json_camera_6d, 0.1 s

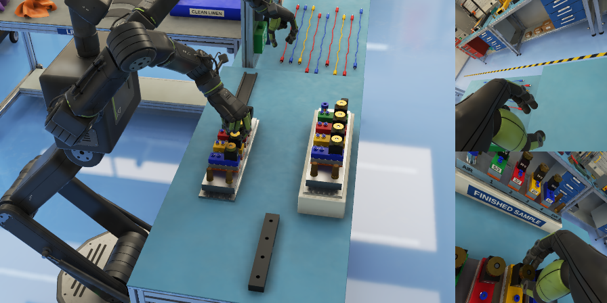R 22 -53 1701, 2 78 62, 86 30 -41, 19, tips 12 29 124, 24 62 125, 6 63 125, -10 43 56, -22 42 51. L 170 -346 1912, 4 77 64, -89 31 -33, 36, tips 15 -21 124, 24 -72 125, 7 -72 125, -10 -40 66, -22 -40 59. Base. Camera 1122, -3 -79 -62
{"right": {"position": [0.022, -0.053, 1.701], "rotation": [0.513, -0.544, 0.664, 0.858, 0.304, -0.414], "gripper": 0.019, "thumb": [0.012, 0.029, 0.124], "index": [0.024, 0.062, 0.125], "middle": [0.006, 0.063, 0.125], "ring": [-0.010, 0.043, 0.056], "little": [-0.022, 0.042, 0.051]}, "left": {"position": [0.170, -0.346, 1.912], "rotation": [0.452, 0.554, -0.699, -0.891, 0.315, -0.326], "gripper": 0.036, "thumb": [0.015, -0.021, 0.124], "index": [0.024, -0.072, 0.125], "middle": [0.007, -0.072, 0.125], "ring": [-0.010, -0.040, 0.066], "little": [-0.022, -0.040, 0.059]}, "base": [0.000, 0.000, 0.000]}

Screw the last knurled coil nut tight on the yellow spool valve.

{"right": {"position": [0.024, -0.053, 1.701], "rotation": [0.823, -0.368, 0.433, 0.568, 0.504, -0.651], "gripper": 0.004, "thumb": [0.018, 0.041, 0.121], "index": [0.023, 0.058, 0.123], "middle": [0.006, 0.057, 0.123], "ring": [-0.010, 0.043, 0.056], "little": [-0.021, 0.041, 0.052]}, "left": {"position": [0.171, -0.346, 1.912], "rotation": [0.451, 0.554, -0.699, -0.891, 0.314, -0.326], "gripper": 0.036, "thumb": [0.016, -0.021, 0.124], "index": [0.024, -0.072, 0.125], "middle": [0.007, -0.073, 0.125], "ring": [-0.010, -0.040, 0.066], "little": [-0.021, -0.040, 0.059]}, "base": [0.000, 0.000, 0.000]}
